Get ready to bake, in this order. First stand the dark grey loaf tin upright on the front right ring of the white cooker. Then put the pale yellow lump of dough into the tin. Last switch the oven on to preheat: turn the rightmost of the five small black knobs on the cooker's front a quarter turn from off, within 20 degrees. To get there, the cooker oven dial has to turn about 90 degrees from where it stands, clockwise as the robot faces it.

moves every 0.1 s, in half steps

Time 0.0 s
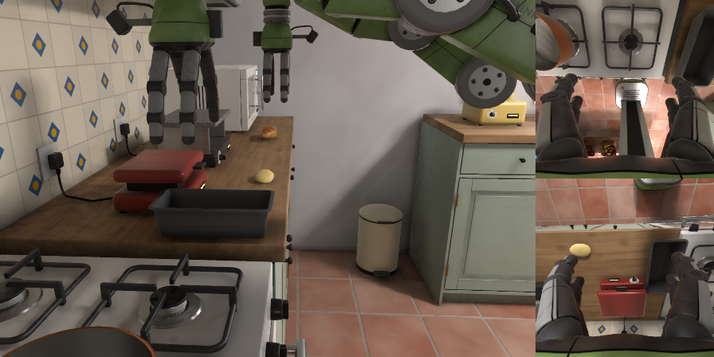C517 R506527489500600500493500400126t518426647i518574647m482574647r482426647e575492465 L475525382500600500507500600126t518574647i518426647m482426647r482574647e547488365

R503498498 L503498498
Lt500502499i500498499m500498499r500502499
Lt500510495i500490495m500490495r500510495
Lt500519488i500480489m500480489r500520489
Lt500523483i500476484m500476484r500524484
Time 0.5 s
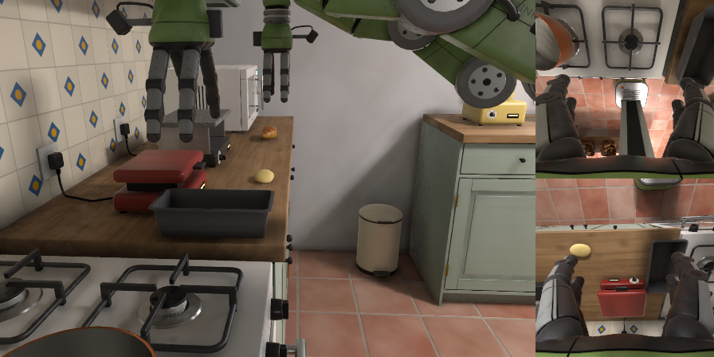C517 R506527489500600500493500400126t518426647i518574647m482574647r482426647e575492465 L475525382500600500507500600126t518587639i518413640m482413640r482587640e547487365

Lt500518485i500480486m500480486r500520486
hold
hold
hold
hold
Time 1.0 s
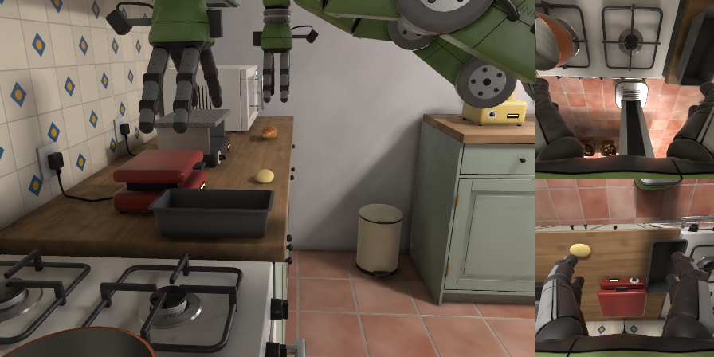C517 R506527489500600500493500400126t518426647i518574647m482574647r482426647e575492465 L475525382500600500507500600126t518601627i518398629m482398629r482602629e547487365

R503504498 L503504498
R503518498e496520500 L503518498e496520500
R503534498e496538500 L503536498e496538500
R501546497e494548501 L503548498e496550500
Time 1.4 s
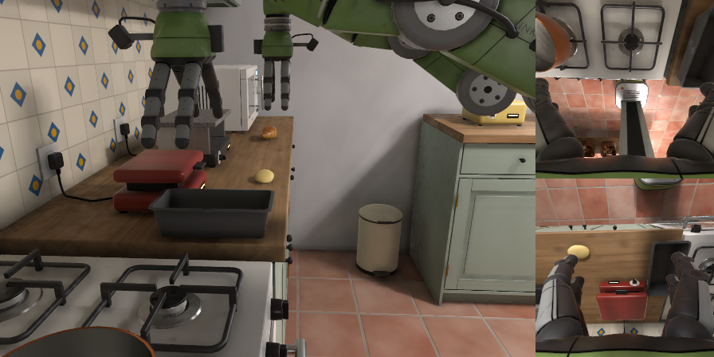C517 R506533489500600500493500400126t518426647i518574647m482574647r482426647e575496465 L476531382500600500507500600126t518601627i518398629m482398629r482602629e547492365

R501550497e496552500 L502550499e497550499
R502546499e496548500 L503548498e497548499
R503536498e496540500 L503536498e497540499
R503518498e494524501 L503518498e493524500
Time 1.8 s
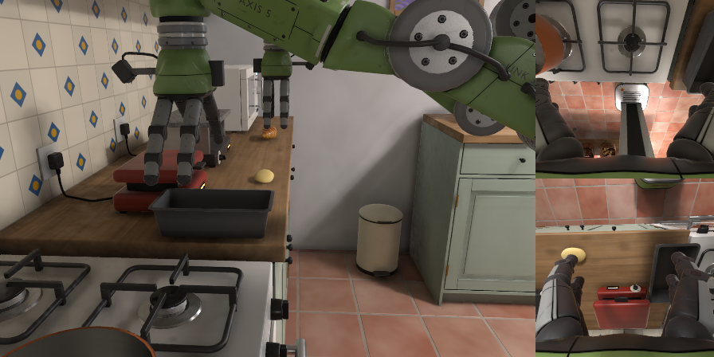C517 R506542489500600500493500400126t518426647i518574647m482574647r482426647e574506465 L475540382500600500507500600126t518601627i518398629m482398629r482602629e547502365

R503504498e496508500 Le496508500
Re494502501 Le496502500
hold
hold
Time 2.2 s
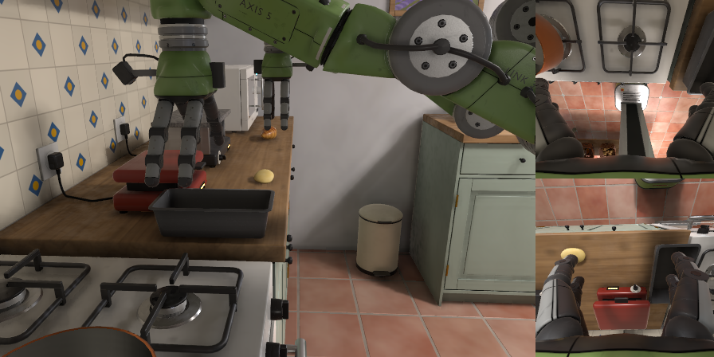C517 R506542489500600500493500400126t518426647i518574647m482574647r482426647e574507465 L475540382500600500507500600126t518601627i518398629m482398629r482602629e547503366

R503500501500498500500 L504500502t500499500i500501500m500501500r500499500
R499510514500484500500t500506500i500494500m500494500r500506500 L503508529500500504500i500501501m500501501r500499501
R497520527500470500500t500512500i500489500m500489500r500511500 L504516558501500509500t500495504i500508506m500508506r500492506
R496524537501464502500t500511500i500489500m500489500r500511500e487522517 L504524583502500511500t500497503i500503502m500503502r500497502e507528540
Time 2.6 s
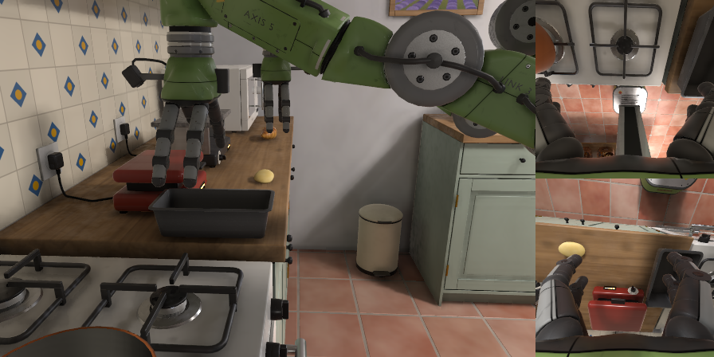C517 R505545493500600500508500400115t518435647i518565647m482565647r482435647e573508466 L475543390496600500507500600126t518598629i518401632m482401632r482599632e547506369

R497526539501464502500t500509499i500489499m500489499r500511499e491514512 L505526596500500512500t500495504i500504503m500504503r500496503e507530547
R497526539500464500500t500506500i500489500m500489500r500511500 L506528601501500513500t500491506i500511507m500511507r500489507
R495524535500464500500t500505500i500496500m500496500r500504500 L504526602503500512500t500501500i500500499m500500499r500500499
R497524534501464502500t500505500i500496500m500496500r500504500 L505528599503500512500t500503498i500498498m500498498r500502498
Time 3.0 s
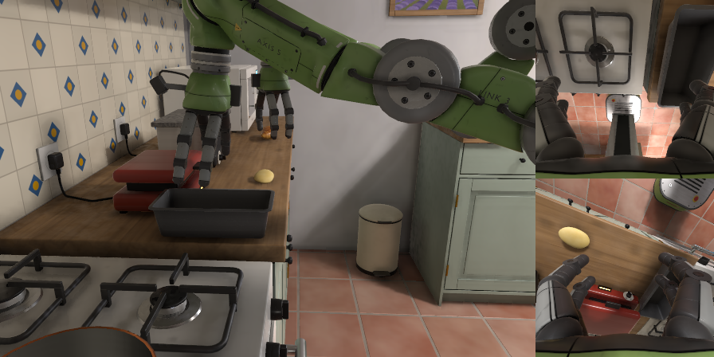C517 R504551501500600499534499406097t518443647i518556647m482556647r482444647e572510470 L475549412488599500506501600126t518594633i518407635m482407635r482593635e549512379

R496524533501462502500t500498500i500494500m500494500r500506500 L504528597504500514500
R497524534501462502500t500508502i500479500m500479500r500521500 L504528597502500515500
R497524534500464500500t500501500i500499500m500499500r500501500 L504526597502500515500
R497524534500464500500t500507500i500495500m500495500r500505500 L505528599503500512500
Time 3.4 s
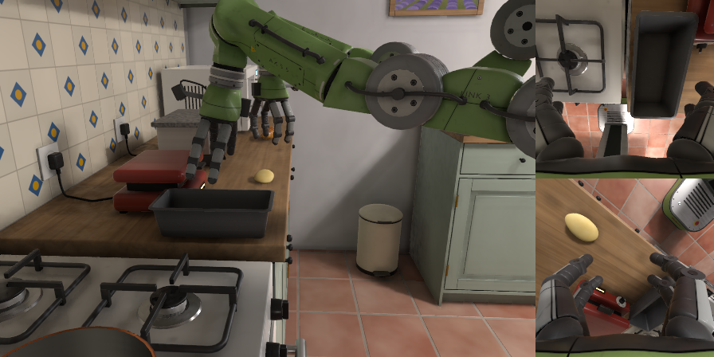C517 R502556509501600499558499419082t518447648i518545647m482545647r482455647e570512474 L475555434479598501506501600126t518597630i518403632m482403632r482597632e550517391

R495524535501464502500t500499499i500510500m500510500r500490500 L505528596503500512500
R495526535501464502500 L503522584503500512500
R497524534503464501500 L504518567503500512500
R499522533503462501500i500503499r500497499 L503508537
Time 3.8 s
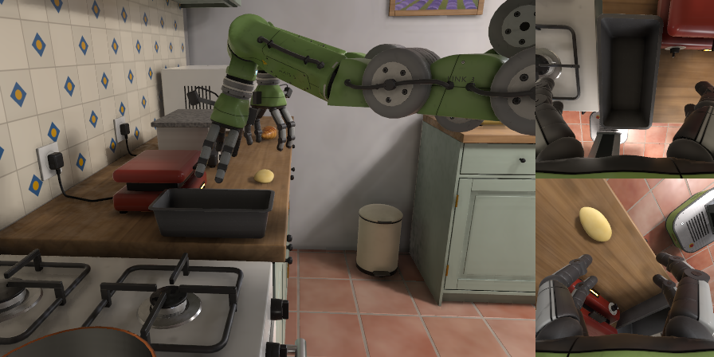C517 R501562517500600500578500438090t518447647i518552647m482552647r482448647e567512479 L475560451471596501506501600126t518597630i518403632m482403632r482597632e552515401

R496522533501462502500m500501499 L503502510
R496524533501464502500
R496524533501464502500
R495524535500464500500
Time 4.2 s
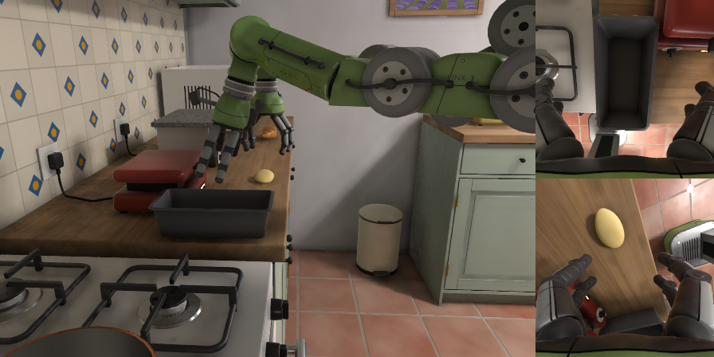C517 R499568525500600500592500462091t518447647i518553646m482553646r482447646e565513483 L475560451471596502506500600126t518597630i518403632m482403632r482597632e552514401

R496524537500464500500
R498524536501464502500
R497524534501464502500
R497522534501464502500
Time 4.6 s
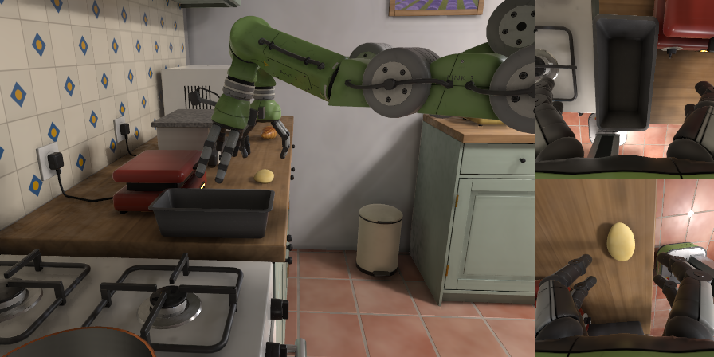C517 R498573533501600499599499487091t518447647i518553646m482553646r482447646e562511488 L475560452471596502506500600126t518597630i518403632m482403632r482597632e552515401

R498520532503466501500
R499512519503478501500
R501504506501492502500
hold
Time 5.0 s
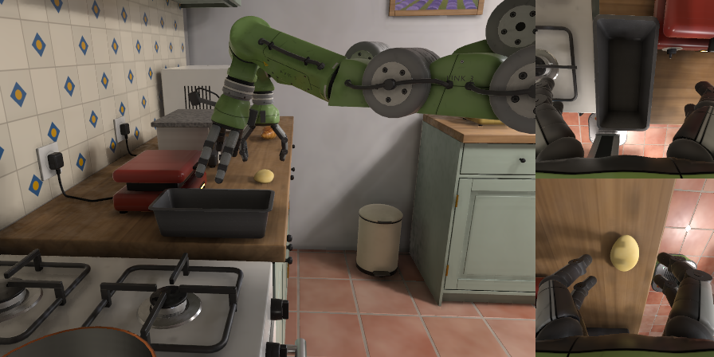C517 R497576537500600500600500501091t518447647i518553646m482553646r482447646e560511492 L475560452471596502506500600126t518597630i518403632m482403632r482597632e552515401

hold
R504496495 L504498495
hold
L504498495
L505496493
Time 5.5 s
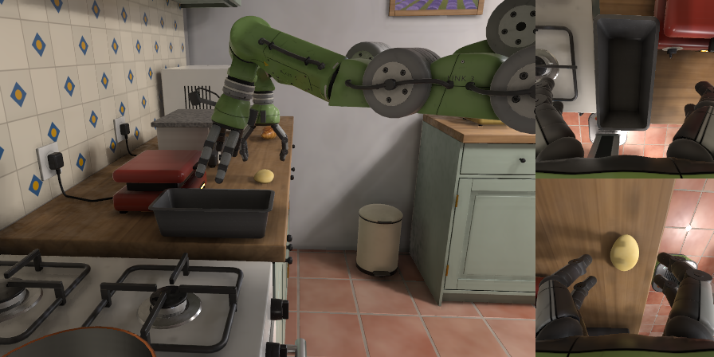C517 R497576537500600500600500501091t518447647i518553646m482553646r482447646e560511492 L475560451471596502506500600126t518597630i518403632m482403632r482597632e552515401

hold
hold
L504498495
hold
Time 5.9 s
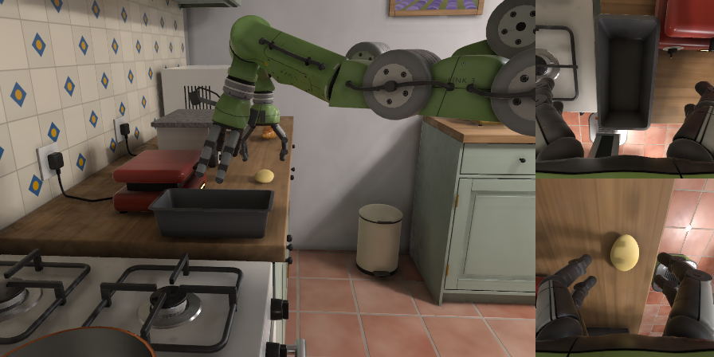C517 R497576537500600500600500500091t518447647i518553646m482553646r482447646e560511492 L475560451471596502506500600126t518597630i518403632m482403632r482597632e552515401

L505504497t500497503i500504502m500504502r500496502
L505522497t500491508i500509506m500509506r500491506
L505544497t500488510i500512508m500512508r500488508
L505558497t500487509i500512508m500512508r500488508
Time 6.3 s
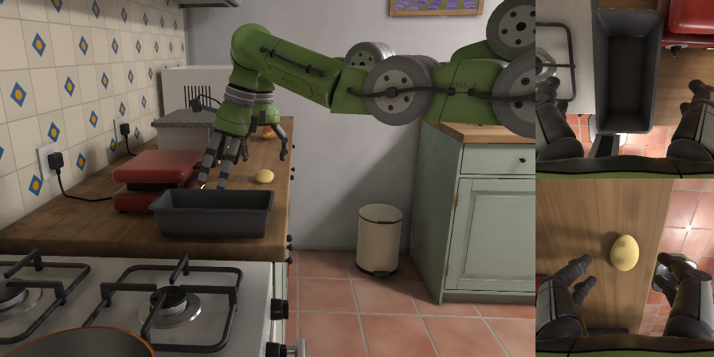C517 R497576537500600500600500500091t518447647i518553646m482553646r482447646e560511492 L475565451471596502506500600126t518589637i518410637m482410637r482590637e553518401

L502562496500502500500t500487508i500511507m500511507r500489507
L502558496t500489507i500513508m500513508r500487508
L502548496t500491505i500512506m500512506r500488506
L505536497t500493502i500512503m500512503r500488503
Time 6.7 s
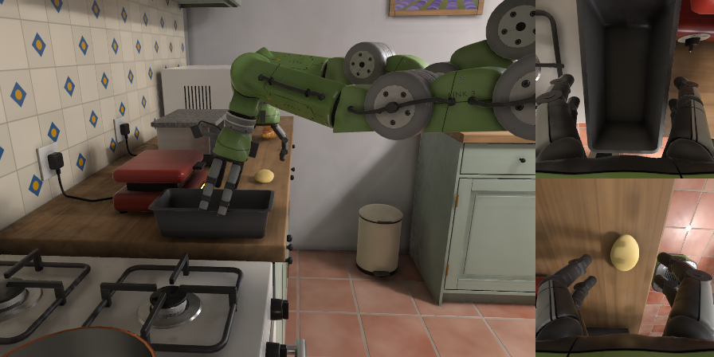C517 R497576537500600500600500500091t518447647i518553646m482553646r482447646e560511492 L475578451471596501507500600126t518575646i518424645m482424645r482576645e553523400

L505526497t500493500i500512501m500512501r500494501
L504516495t500499499i500503500m500501500r500502499
Lt500498501i500513505m500513505r500485505
Lt500489504i500525507m500526507r500468508
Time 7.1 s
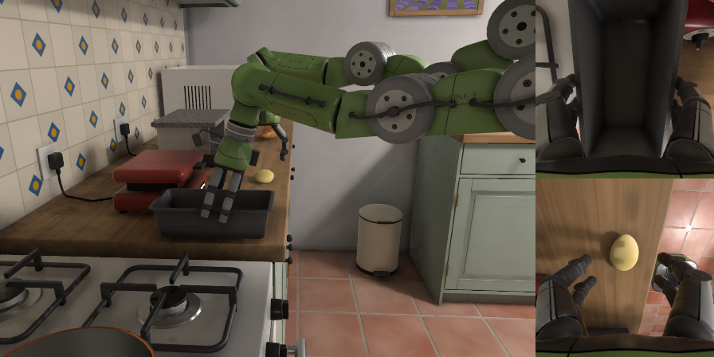C517 R497576537500600500600500500091t518447647i518553646m482553646r482447646e560511492 L475581451471596502507500600126t518573645i518430646m482428645r482576645e553524400

Lt500481505i500535506m500539506r500457507
Lt500481505m500536506
Lm500534505r500461506
Lt500481504m500532505r500463506
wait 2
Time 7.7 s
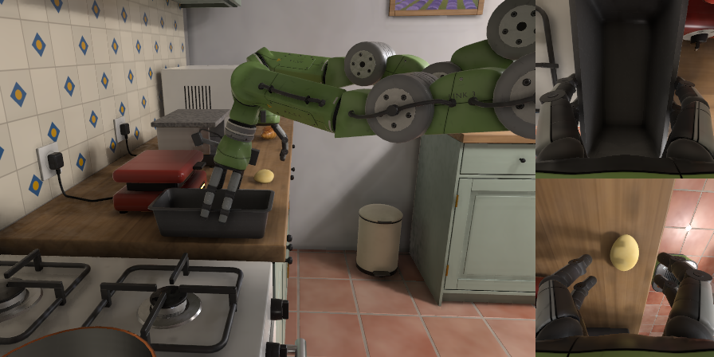C517 R497576537500600500600500500091t518447647i518553646m482553646r482447646e560511492 L475580451471596502507500600124t518572646i518432647m482432647r482571646e553523400

L505502493
L505486488
L503464482
L499436470
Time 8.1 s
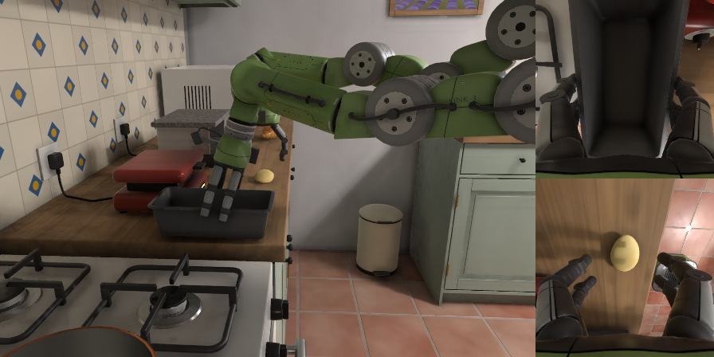C517 R497576537500600500600500500091t518447647i518553646m482553646r482447646e560511492 L475578449472596502507500600124t518572646i518431647m482432647r482570646e553525399

L497424455
L494438430
L488458408
L483478396
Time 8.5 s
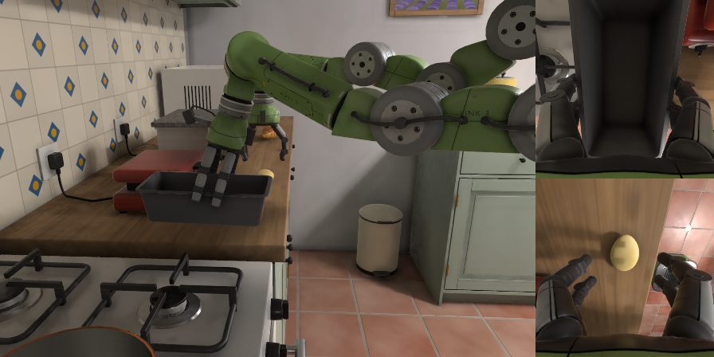C517 R497576537500600500600500500091t518447647i518553646m482553646r482447646e561511491 L474567436471596502507500600124t518572646i518431647m482432647r482570646e553527392

L481490393
L483496392
L483494392
L483494392
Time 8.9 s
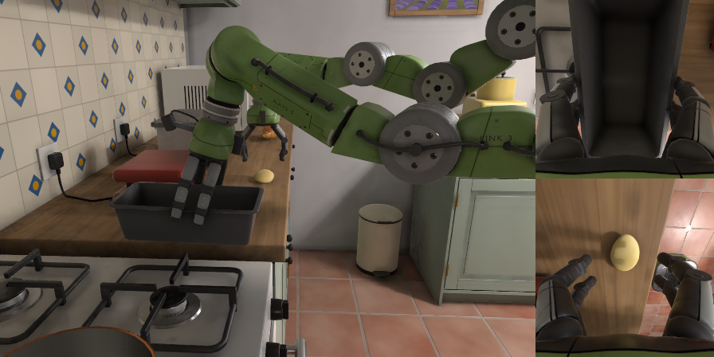C517 R497576537500600500600500500091t518447647i518553646m482553646r482447646e560511492 L469566414471596502507500600124t518572646i518431647m482432647r482570646e553533380

L484494393
L486496397
L487502406
L490516432t500480505i500532504
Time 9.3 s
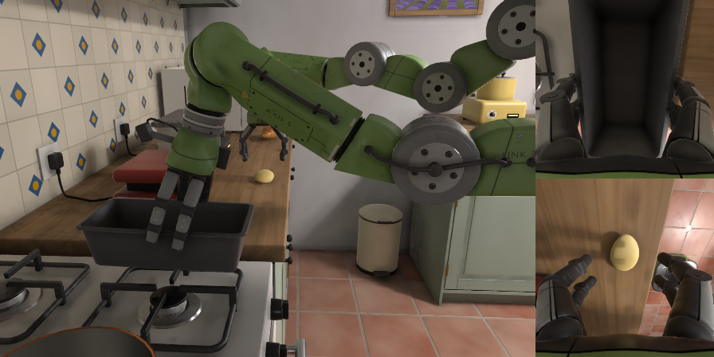C517 R497576537500600500600500500091t518447647i518553646m482553646r482447646e560511492 L466566393471596502507500600124t518572646i518431647m482432647r482570646e553535370

L495528459
L500522479
hold
hold
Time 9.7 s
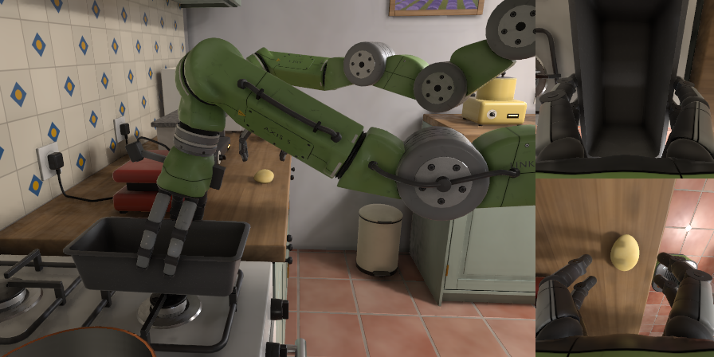C517 R497576537500600500600500500091t518447647i518553646m482553646r482447646e560511492 L465571388471596502507500600124t518572646i518431647m482432647r482570646e553538367

hold
hold
hold
hold
L502494499
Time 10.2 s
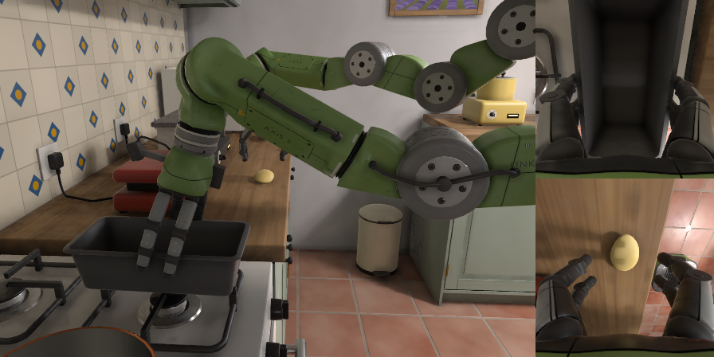C517 R497576537500600500600500500091t518447647i518553646m482553646r482447646e560511492 L465571388471596502507500600124t518572646i518431647m482432647r482570646e553538367

L502494499501500502500
hold
hold
L503496498
L503502498
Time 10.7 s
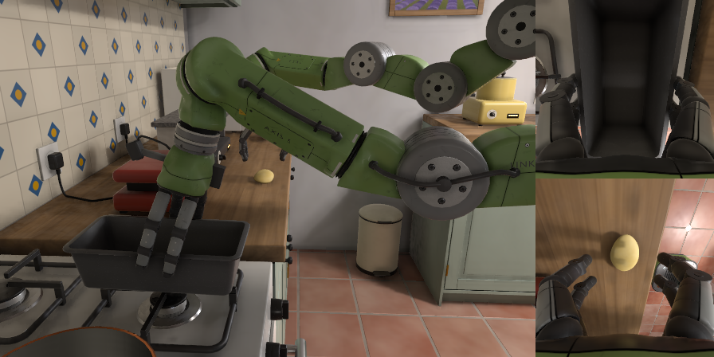C517 R497576537500600500600500500091t518447647i518553646m482553646r482447646e560511492 L465571388471596502507500600124t518572646i518431647m482432647r482570646e553538367

L503514501
L503520501
L502520499
L502512499
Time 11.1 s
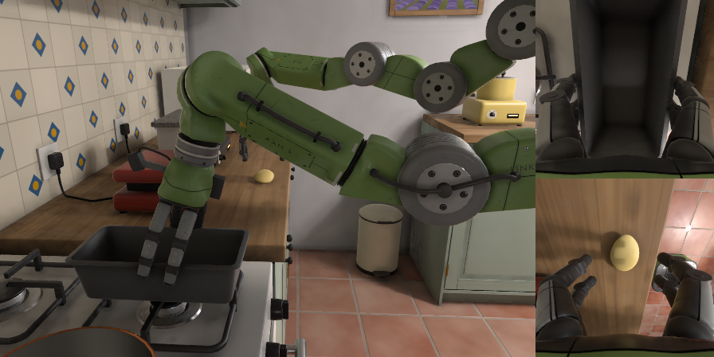C517 R497576537500600500600500500091t518447647i518553646m482553646r482447646e560511492 L464575388471596502507500600124t518572646i518431647m482432647r482570646e554540367

L503504498
L503504498
hold
hold
R504520500500508500500t500506499i500494500m500494500r500506500e497524502 L503506498t500490503i500515504m500516504r500482505e500500500
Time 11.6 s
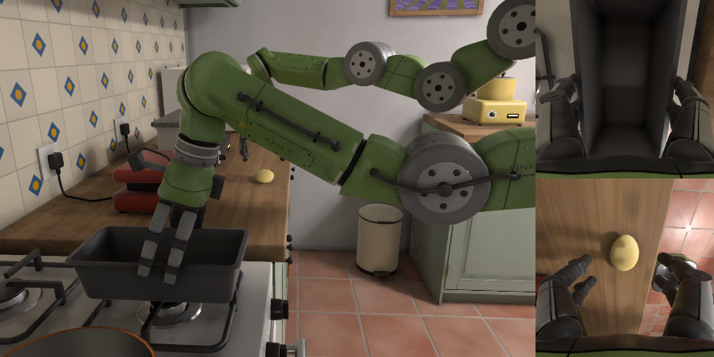C517 R497576537500600500600500500091t518447647i518553646m482553646r482447646e560511492 L464575388471596502507500600124t518572646i518431647m482432647r482570646e553540367

R507544500500514500500e498522504 Lt500499500i500500501m500500501r500500501e498506501
R509556499500514500500t500505500i500494500m500494500r500506500 Lt500501500i500499500m500500501r500501500
R504548500501510502500i500494500m500494500r500506500 Lt500502500i500499500m500500501r500500501
R502542496i500495500r500505500 Lt500502500m500502501r500499501
